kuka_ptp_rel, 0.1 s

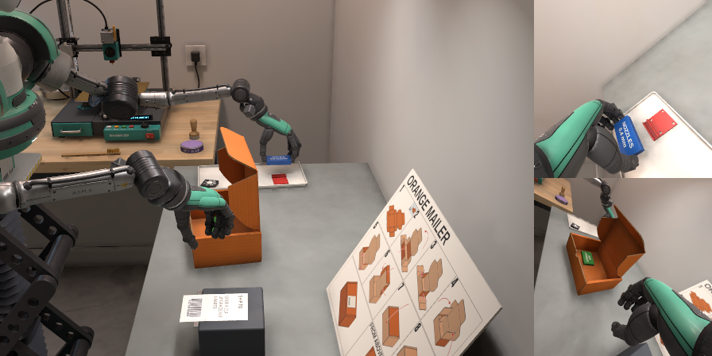R joints 42 80 -48 111 100 -44 -28, 464 -272 1001, 9 11 -99, 68 72 14, 30, tips 15 24 124, 21 69 126, 5 69 126, -13 70 121, -28 72 109. L joints 49 28 -26 58 35 -60 5, 665 321 908, -1 0 -100, -100 1 1, 65, tips 15 -7 125, 21 -86 126, 4 -87 125, -13 -81 122, -27 -83 109. Torso joints 330. Base. Camera 510 -1272 1571, 7 91 -41, 100 -8 -1

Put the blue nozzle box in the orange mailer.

R: GRIP(30.4)
L: GRIP(49.7)
